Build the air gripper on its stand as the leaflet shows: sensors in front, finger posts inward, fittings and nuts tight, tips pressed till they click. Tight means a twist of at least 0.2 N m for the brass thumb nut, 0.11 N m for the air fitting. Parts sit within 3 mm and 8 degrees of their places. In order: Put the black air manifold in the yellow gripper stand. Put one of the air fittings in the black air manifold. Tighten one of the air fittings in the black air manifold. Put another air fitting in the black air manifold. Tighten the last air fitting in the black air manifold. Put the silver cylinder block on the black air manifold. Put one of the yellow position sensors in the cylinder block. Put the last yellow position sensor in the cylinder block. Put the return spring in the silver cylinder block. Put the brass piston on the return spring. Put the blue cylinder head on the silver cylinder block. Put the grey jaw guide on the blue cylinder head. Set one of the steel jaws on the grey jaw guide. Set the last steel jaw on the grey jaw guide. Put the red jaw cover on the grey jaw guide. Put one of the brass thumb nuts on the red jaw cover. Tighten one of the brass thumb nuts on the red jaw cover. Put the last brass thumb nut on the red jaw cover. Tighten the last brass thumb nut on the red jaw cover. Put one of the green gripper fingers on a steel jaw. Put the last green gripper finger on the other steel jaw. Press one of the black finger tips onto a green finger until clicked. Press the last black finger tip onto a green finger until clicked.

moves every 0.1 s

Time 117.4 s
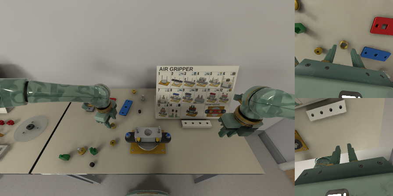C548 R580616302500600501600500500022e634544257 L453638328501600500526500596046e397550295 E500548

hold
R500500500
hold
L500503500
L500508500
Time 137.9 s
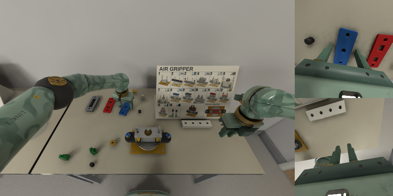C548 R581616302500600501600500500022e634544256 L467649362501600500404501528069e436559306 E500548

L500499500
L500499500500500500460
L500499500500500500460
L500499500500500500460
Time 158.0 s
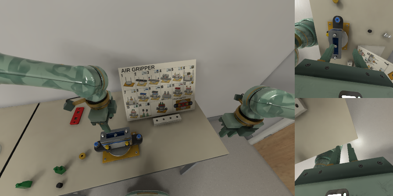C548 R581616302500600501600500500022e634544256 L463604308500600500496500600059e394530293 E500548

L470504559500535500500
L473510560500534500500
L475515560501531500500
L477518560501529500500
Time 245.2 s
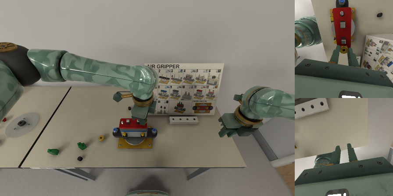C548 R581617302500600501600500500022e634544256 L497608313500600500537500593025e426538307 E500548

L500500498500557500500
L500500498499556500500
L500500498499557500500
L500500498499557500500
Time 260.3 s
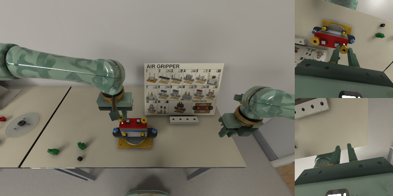C548 R581616302500600501600500500022e634544257 L474603313500600499400500500025e405531300 E500548

hold
hold
L499501500
L499502499
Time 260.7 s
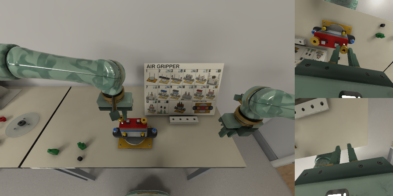C548 R581616302500600501600500500022e634544256 L473604313500600499400500500025e405531300 E500548

L499504499
L500505500
L500505500
L500505500
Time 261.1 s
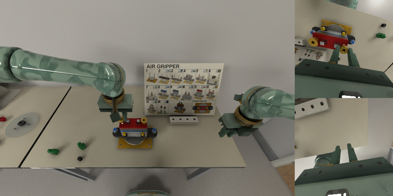C548 R581616302500600501600500500022e634544256 L473606313499600499400499500025e405532300 E500548

L500504499
L500503499
hold
L500501500
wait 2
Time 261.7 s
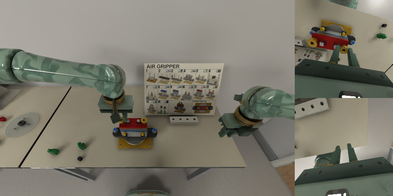C548 R581616302500600501600500500022e634544257 L473607313500600499400500500025e405533300 E500548

L500501500501514500500
L500501500501529499500
L500501500500543499500
L500501500500551500500
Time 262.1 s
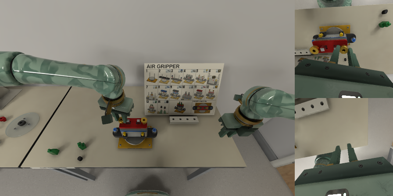C548 R581616302500600501600500500022e634544257 L473607313500600500404500528025e404536300 E500548

L500501500500555500500
L500501500500557500500
L500500499500558500500
L501500499500557500500
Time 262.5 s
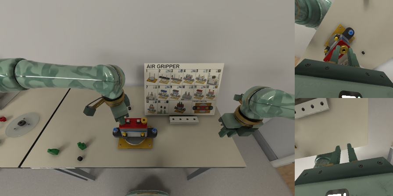C548 R581616302500600501600500500022e634544256 L473607313500600500462500593025e403541299 E500548

L501500499500558500500
L501500499500558500500
L501500499500557500500e499518498
L501500498500557500500
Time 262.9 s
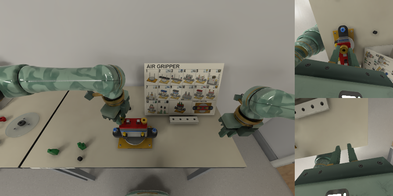C548 R581616302500600501600500500022e634544256 L473607313500600500543500590025e402547298 E500548

L501500498500557500500
L501500498500557500500
L500500498499558500500
L500499498499557500500
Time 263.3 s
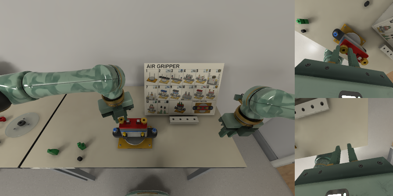C548 R581616302500600501600500500022e634544256 L473607313500600500596500529025e402553298 E500548

L500499498500557500500
L500499498500557500500e503517497
L500499498499558500500
L500498498499558500500
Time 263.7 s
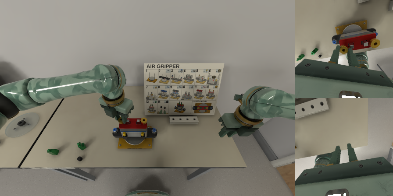C548 R581616302500600501600500500022e634544256 L473607313500600500586500449025e403559296 E500548

L500498498500557500500
L500498498500555500500
L500498498500547500500e503514496
L500497498499537500500
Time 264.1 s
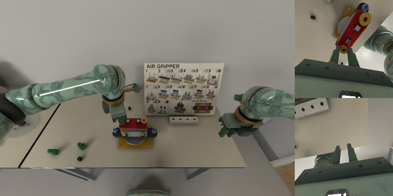C548 R581617302500600501600500500022e634544256 L473607313500600500525500403025e404565295 E500548

L500497498499521500500
hold
hold
L500498498500500500514
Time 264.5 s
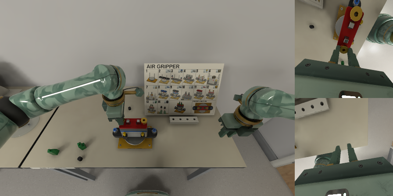C548 R581617302500600501600500500022e634544256 L473607313500600500507500400025e405567295 E500548

L500498498500500500509
hold
L499499500
hold
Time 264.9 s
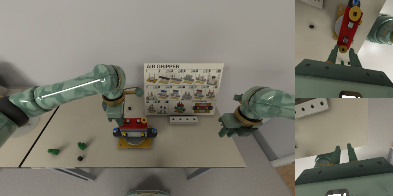C548 R581617302500600501600500500022e634544257 L473607313500600500506500400034e405567295 E500548

L500500500
L500501500500499500500
L500501500500493500500
L500501500500484500500
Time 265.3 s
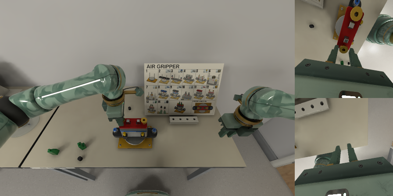C548 R581617302500600501600500500022e634544257 L473607313500600500510500401034e405566295 E500548

L500500500500467500500
L500499500500452500500
L500499499500445500500e496487503
L500499499500444499500
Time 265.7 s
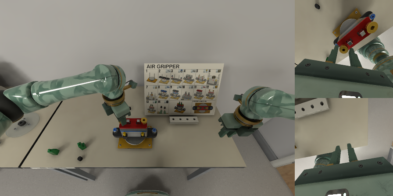C548 R581617302500600501600500500022e634544257 L473607313500600499567499426034e404561296 E500548

L500500499500444499500
L500499500500444500500
L500499500500444500500
L500499500500444500500
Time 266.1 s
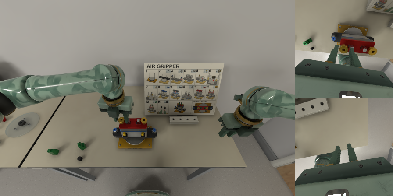C548 R581616302500600501600500500022e634544257 L473607313501600500600499499034e402555297 E500548

L500500499500444500500
L500500499500444500500e500489502
L500499500500443500500
L500499500500444500500
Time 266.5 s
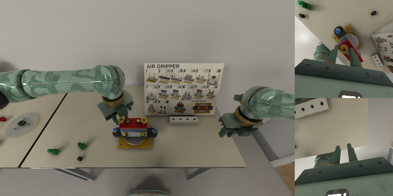C548 R581616302500600501600500500022e634544257 L473607313501600500576499565034e402549298 E500548

L500500499500444500500
L500500499500444500500
L499499500500443500500
L499499500500444500500
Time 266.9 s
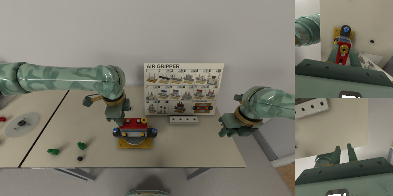C548 R581616302500600501600500500022e634544256 L473607313500600500492500600034e403543299 E500548

L500499499500444500500
L500499499500444500500e502490501
L500500499500443499500
L500500500500446499500
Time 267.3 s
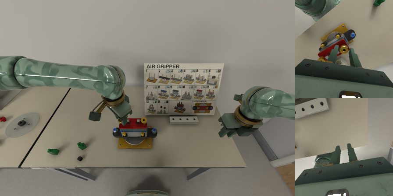C548 R581617302500600501600500500022e634544257 L473607313500600500421500561034e403538299 E500548

L500500500499460500500
L500499500500476500500
L500499499500489500500
hold
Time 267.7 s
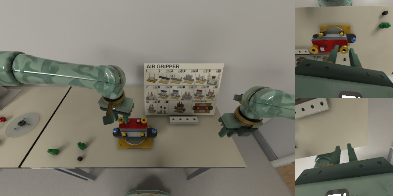C548 R581617302500600501600500500022e634544257 L473607313500600500403500524034e404535300 E500548

hold
L500500500500501500466
hold
L500500499500500500500
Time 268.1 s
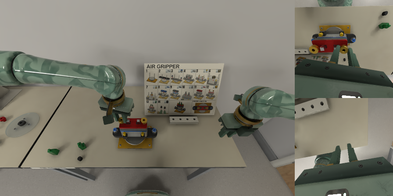C548 R581617302500600501600500500022e634544257 L473607313500600500403500524025e404535300 E500548

hold
L500500499500501500500
L500500499500507500500
L500500499500516500500
L500500499500533500500
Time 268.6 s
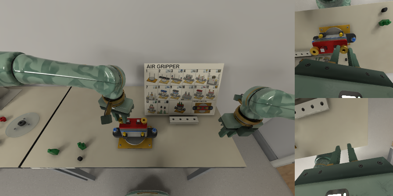C548 R581617302500600501600500500022e634544257 L473607313500600500405500531025e404536300 E500548

L500500499500548500500
L500500499500555500500
L500500499500555500500
L501500499500556500500
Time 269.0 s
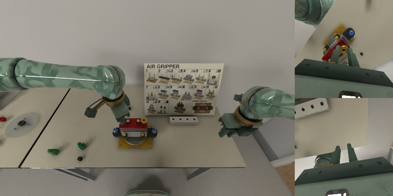C548 R581617302500600501600500500022e634544256 L473607313500600500455500589025e403541299 E500548

L501499499500557500500
L501499499500557500500e498517498
L501499499500557500500
L501499498500556500500
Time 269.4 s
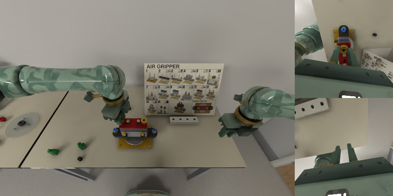C548 R581617302500600501600500500022e634544256 L473607313500600500536500593025e402547298 E500548

L501499498500556500500
L501499498500557500500
L501499498500557500500
L500499498499557500500
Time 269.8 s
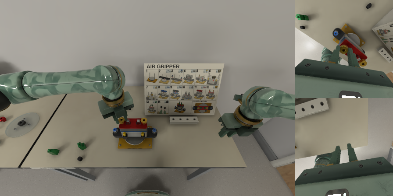C548 R581617302500600501600500500022e634544256 L473607313501600500593499536025e402552297 E500548

L500499498499556500500e501517497
L500499498500557500500
L500500498500556500500
L500500498500557500500
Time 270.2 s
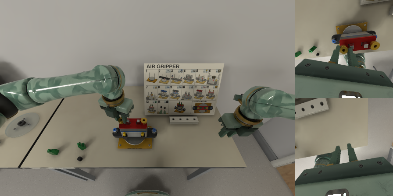C548 R581617302500600501600500500022e634544256 L473607313501600500594499466025e403559296 E500548

L500500498500557500500
L500500498499557500500e504517497
L500500498499554500500
L500500498500540500500
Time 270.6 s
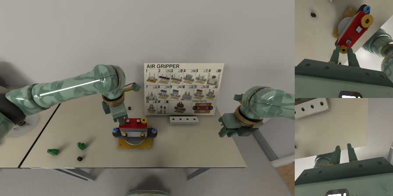C548 R581616302500600501600500500022e634544256 L473607313500600500529499404025e404565295 E500548

L500500498500524500500
L500500498500512500500
hold
hold
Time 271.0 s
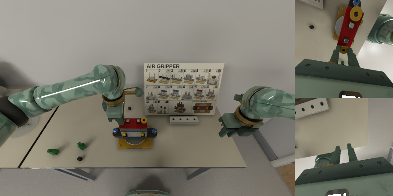C548 R581616302500600501600500500022e634544256 L473607313500600500506500400025e405566295 E500548

L500500498500499500514
L500500498500499500509
hold
hold
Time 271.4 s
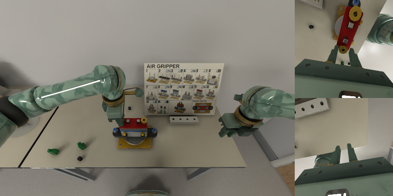C548 R581616302500600501600500500022e634544257 L474607313500600500507500400034e405567295 E500548

L499499500500499500500
L500499500500494500500
L500499500500485500500
L500499500500468500500
